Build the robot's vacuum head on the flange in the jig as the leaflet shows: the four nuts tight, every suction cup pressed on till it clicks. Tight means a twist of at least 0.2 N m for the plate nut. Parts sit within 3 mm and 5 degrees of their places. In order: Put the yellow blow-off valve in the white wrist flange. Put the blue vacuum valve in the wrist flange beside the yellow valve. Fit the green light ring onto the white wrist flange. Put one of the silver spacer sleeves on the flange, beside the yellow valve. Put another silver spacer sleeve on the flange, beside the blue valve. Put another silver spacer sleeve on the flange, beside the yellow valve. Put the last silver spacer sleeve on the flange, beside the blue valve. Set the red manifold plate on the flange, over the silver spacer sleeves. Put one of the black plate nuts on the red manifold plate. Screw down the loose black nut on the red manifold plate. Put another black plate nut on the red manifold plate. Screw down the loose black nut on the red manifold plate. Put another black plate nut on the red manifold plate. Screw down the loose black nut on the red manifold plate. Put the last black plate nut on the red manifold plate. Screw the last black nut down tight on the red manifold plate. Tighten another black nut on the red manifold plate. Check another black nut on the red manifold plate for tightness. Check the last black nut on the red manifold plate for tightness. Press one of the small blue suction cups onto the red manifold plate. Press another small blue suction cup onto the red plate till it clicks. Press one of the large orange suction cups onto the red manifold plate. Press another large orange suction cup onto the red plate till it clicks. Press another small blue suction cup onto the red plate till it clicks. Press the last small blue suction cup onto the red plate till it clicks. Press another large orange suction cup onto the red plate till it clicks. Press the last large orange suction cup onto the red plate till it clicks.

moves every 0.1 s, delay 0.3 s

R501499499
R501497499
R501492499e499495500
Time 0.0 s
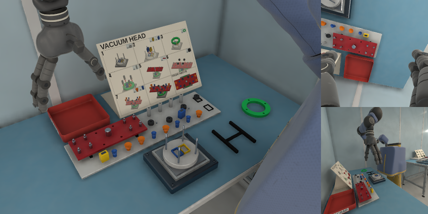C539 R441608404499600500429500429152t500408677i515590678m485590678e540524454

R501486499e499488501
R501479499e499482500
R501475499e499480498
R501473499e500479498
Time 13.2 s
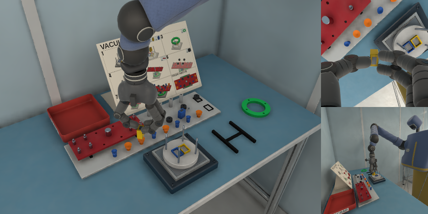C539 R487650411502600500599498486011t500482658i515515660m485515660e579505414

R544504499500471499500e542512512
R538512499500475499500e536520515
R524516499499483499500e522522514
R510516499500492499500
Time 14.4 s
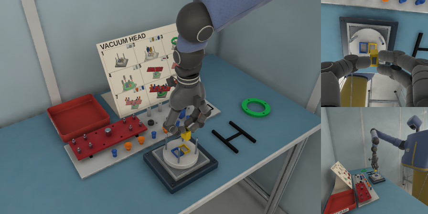C539 R519654412502600501582497557011t500482658i515515660m485515660e610512423

R499498498
R499497497
hold
hold
hold
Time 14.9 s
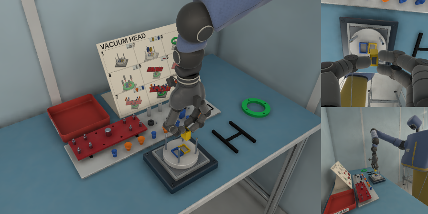C539 R519654412502600501582497557011t500482658i515515660m485515660e610512423

R498501498501501500500
R497505497
R498510497
R499514498
R500516498
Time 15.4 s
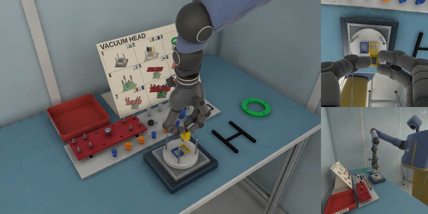C539 R518654412502600502583497556011t500482658i515515660m485515660e609512423

R500515499
R500512499
R499508498
R499503498
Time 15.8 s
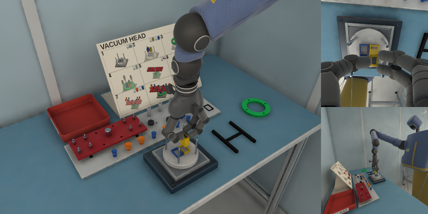C539 R518661411503600502583497556011t500482658i515515660m485515660e607516425

hold
hold
hold
R500499499501500500500
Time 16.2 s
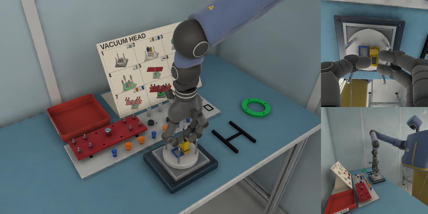C539 R518664411502600502583497556011t500482658i515515660m485515660e606519427

R501500499
R500502499
R500503499
R500503498
R500503498
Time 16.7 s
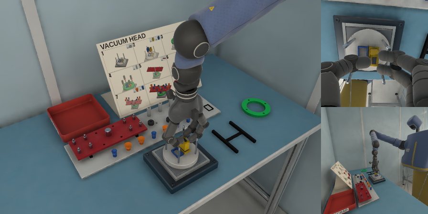C539 R518665411502600503583497556011t500482658i515515660m485515660e606519427

R499503499e498502501
R499503499
hold
hold
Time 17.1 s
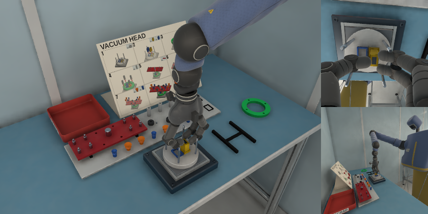C539 R518666411502600503583497556011t500482659i515515660m485515660e605520427

R500499499
hold
hold
hold
hold
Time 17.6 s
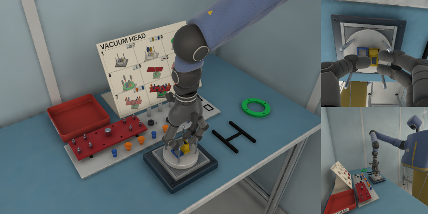C539 R518667411502600503583497556011t500482658i515515660m485515660e604520427

hold
Rt500503498i500497499m500497499
R499498498t500500501i500499500m500499500
Rt500498500i500502500m500502500
Rt500497500i500503500m500503500
Rt500496500i500505500m500505500
Rt500498500
Ri500502500m500502500
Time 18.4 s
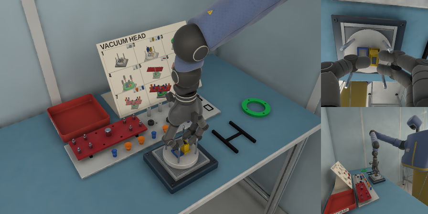C539 R518667411502600503583497556012t500481659i515516660m485516660e604520427

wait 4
R500499499
hold
hold
R500499499
hold
hold
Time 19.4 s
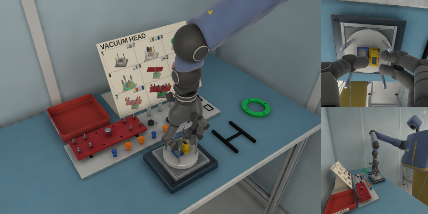C539 R518667411502600503583497556019t500478659i515520660m485520660e604520427

R500487499t500499500i500501500m500501500
R500475500500501500500
R500466506500506500500
R500465515500512500500
R500476529500520500500e512494497
R501491540500528499500
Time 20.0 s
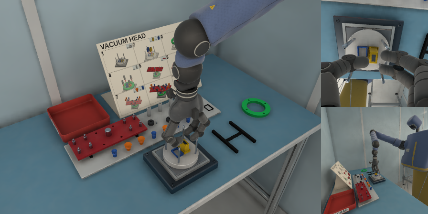C539 R519662412502600503583497556020t500478659i515521660m485521660e607517426

R501505545500532499500
R501513546500533500500
R501517545501532500500
R501520543501531500500e505540517
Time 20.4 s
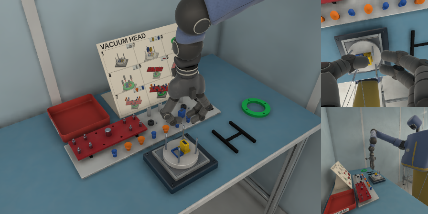C539 R519652423503600501595497530021t500478659i515521660m485521660e612514425

R501523542501531500500e505543517
R502527541501530500500
R501527539502528500500
R501526536502526500500
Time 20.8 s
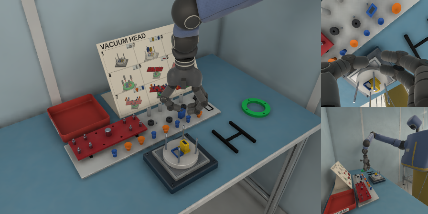C539 R519660444503600499598497482021t500478659i515521660m485521660e614527430

R500521527501520500500
R500515517501513500500
R499507508502506500500
hold
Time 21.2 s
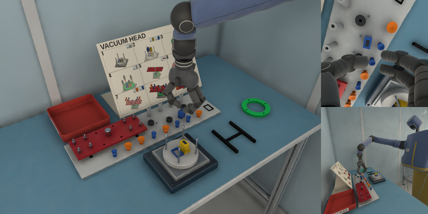C539 R520672461503600497582496442021t500478659i515521660m485521660e614541435

R499498499501500501500
hold
R500500498
R500502498
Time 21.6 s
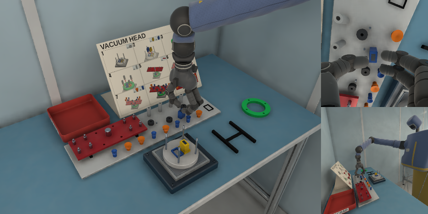C539 R521676466503600498574496433021t500478659i515521660m485521660e612545436

R501505499
R501506499
R500505499
R500503499
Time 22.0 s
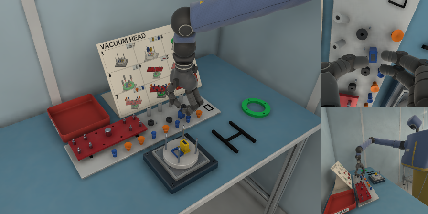C539 R521677466502600498574497433021t500478659i515521660m485521660e613545436

hold
hold
R499499499t500505500i500495500m500496500
Rm500495500
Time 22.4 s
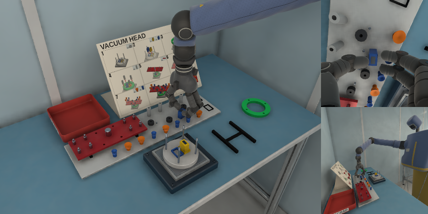C539 R521680466502600498574497433021t500478659i515521660m485521660e613547437

Rt500505500i500495500m500495500
Rt500503500i500495500m500495500
Rt500500499i500498499m500499499
R500499498t500501498i500498498m500498498
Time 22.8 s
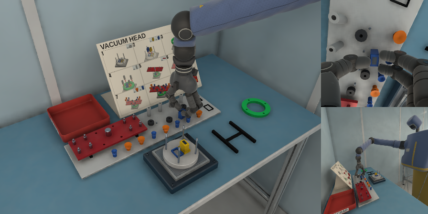C539 R521680466502600498574497433013t500482659i515517661m485517660e613547437

hold
Rt500503499i500497499m500498499
Rm500498500
hold
Rt500504498m500497499
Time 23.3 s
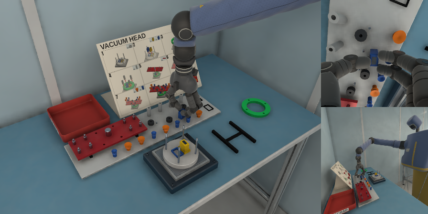C539 R521680466502600498574497433011t500482658i515515660m485515660e613547437

Ri500497499
hold
Rt500506497i500496498m500496498
hold
R500498499
R500490498500499500500
R499479495500498500500
R498468487500493500500e501480495
R497462478500487500500e501472492
R495461470500481500500e501471491
R495464464500478499500e500475492
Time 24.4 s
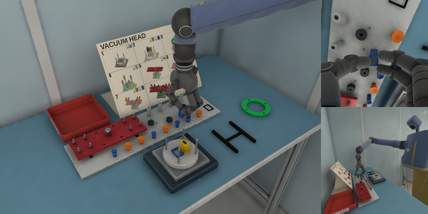C539 R521676466502600498575497434011t500482658i515515660m485515660e614545436

R495469461500476499500e499477492
R494473460499474499500e498478492
R494475458499473500500e497478491
R494477457499473500500e497480492
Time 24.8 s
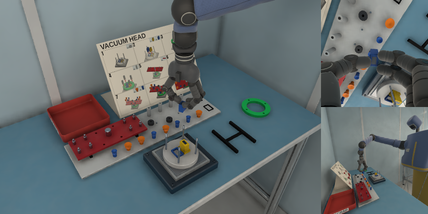C539 R519660454502600499589498455011t500482658i515515660m485515660e616532432

R495482455499472499500
R494485455499472499500
R493490455499471500500
R493494456499471500500
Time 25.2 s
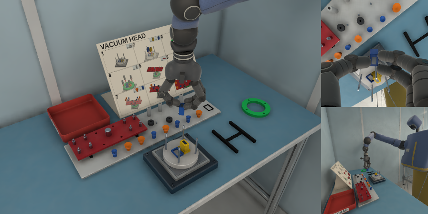C539 R517650437502600501600498493011t500482658i515515660m485515660e615521428

R495504459499474500500e487495497
R495512465499479500500
R497516478499487500500
R498515490499494500500
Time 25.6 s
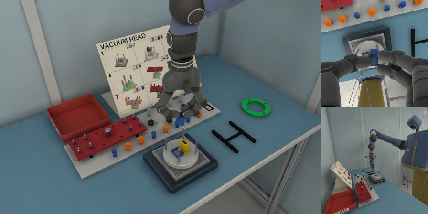C539 R515646418502600502593497536011t500482659i515515660m485515660e611515425

R500509497
R500503498
R500500498
hold
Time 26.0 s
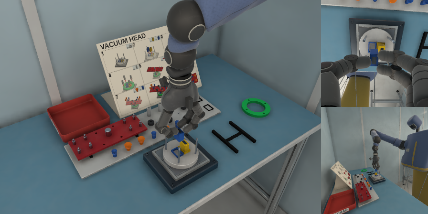C539 R513652408502600502583497556011t500482659i515515660m485515660e606516426

hold
hold
R498501498
R497504498500500501500
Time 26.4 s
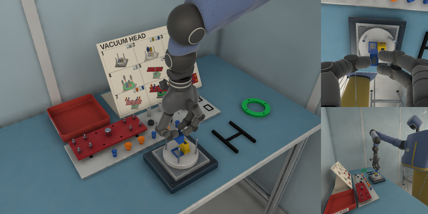C539 R514653407502600501583497556011t500482659i515515660m485515660e606517426

R497510498
R499514498
R500517498
R500516499e495509503
R499512499e496508503
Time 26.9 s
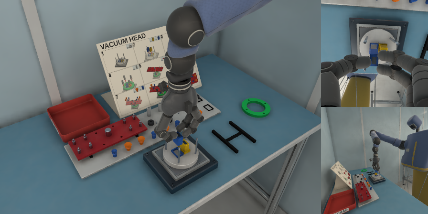C539 R513656407501600501583498556011t500482659i515515660m485515660e605519427

R499507498
R500503498
hold
hold
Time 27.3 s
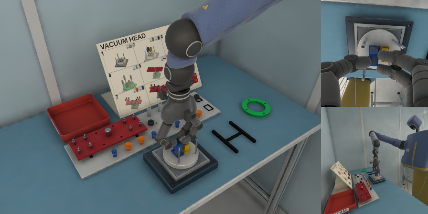C539 R513663407502600501583498556011t500482659i515515660m485515660e603523428

hold
R499499499
R500500499
R500501499
R500502499
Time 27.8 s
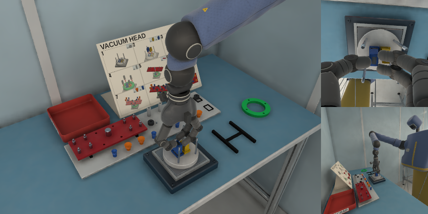C539 R513664407501600501583498556011t500482659i515515660m485515660e603524429

R499502499
R499501499
R500500499
R500500498
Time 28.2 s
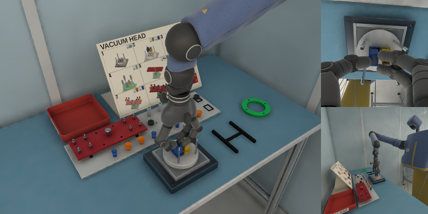C539 R513665407501600501583498556011t500482659i515515660m485515660e603525429

hold
hold
hold
Rt500503498i500498499m500498499
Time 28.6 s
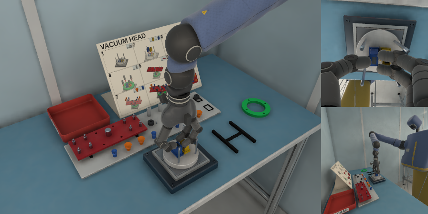C539 R513666407501600501583498556011t500482659i515515660m485515660e602525429

R499498499t500500501i500499500m500499500
Rt500498500i500502500m500502500
Rt500497500i500503500m500503500
Rt500497500i500505500m500504500
Rt500498500m500503500
hold
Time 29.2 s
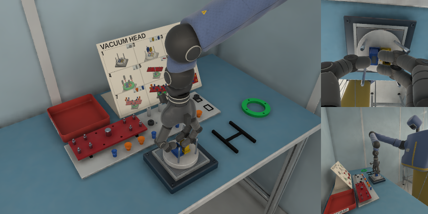C539 R513666407501600501583498556012t500481659i515516660m485516660e602525429

hold
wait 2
R500489499t500492500i500508500m500508500
R501478500t500484502i500516502m500516502
R506468504t500483509i500523515m500523515
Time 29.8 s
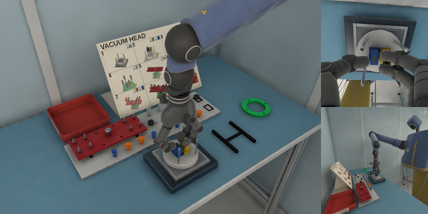C539 R513666407501600501583498556019t500479659i515520660m485520660e602525429

R514464510t500477517i500521516m500521516e526479491
R526470521t500473514i500524512m500525512
R536481531500501500500t500472508i500523505m500524505
R542492536t500477502i500525502m500525502
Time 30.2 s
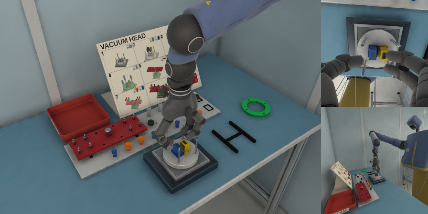C539 R514658408501600501583498556048t500465662i515535666m485535666e606521428

R543500537t500485499e546506498
R542505536500501499500e542508498
R541507536e544521502
R541509536500501500500e546531504
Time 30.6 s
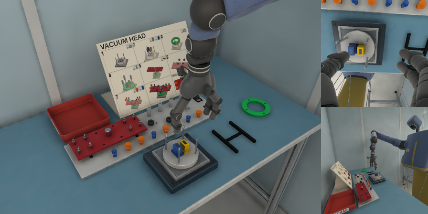C539 R528649421500600501584499555113t500431678i515566679m485566678e626517425

R542512536
R542514535
R541514534501501499500
R540515534e529514495
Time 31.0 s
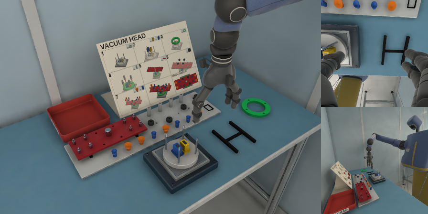C539 R546653438500600500584500554128t500424676i515575679m485574678e646525426

R540517535501501500500e530525497
R540518535e531532498
R541519534500501500500
R540519534
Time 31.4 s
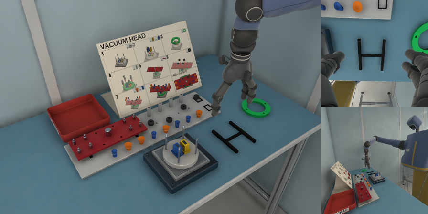C539 R565660453501600500585500553128t500424676i515575678m485574678e660532424

R538520534501501500500
R536521531
R532521528e514524499
R523517520502501500500e511524500
